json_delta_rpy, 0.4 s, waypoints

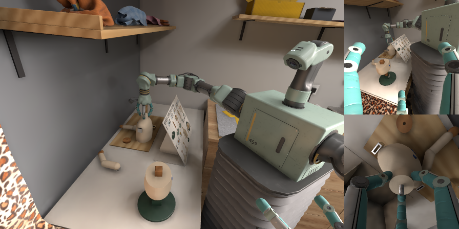R 312 -676 179, 0 0 -100, -42 -91 0, 41, tips 0 -28 146, 24 15 146, -25 14 146. L 353 213 405, -28 -96 -7, -90 23 38, 142, tips 0 82 147, 71 -41 147, -71 -41 147. Base. Camera 670 281 731, -45 -76 -47, -88 47 8

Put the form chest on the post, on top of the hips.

{"right": {"position": {"x": 17.3, "y": 16.7, "z": 25.4}, "rotation": {"roll": -1.4, "pitch": 0.1, "yaw": -5.1}, "grip": 0.18, "thumb": {"thumb_x": 0.0, "thumb_y": 15.3, "thumb_z": -5.8}, "index": {"index_x": -18.7, "index_y": -11.8, "index_z": -8.6}, "middle": {"middle_x": 18.3, "middle_y": -10.8, "middle_z": -8.5}}, "left": {"position": {"x": -0.1, "y": -0.1, "z": 0.0}}, "base": {"forward": 0.0, "left": -0.1, "turn_left": 0.0}}
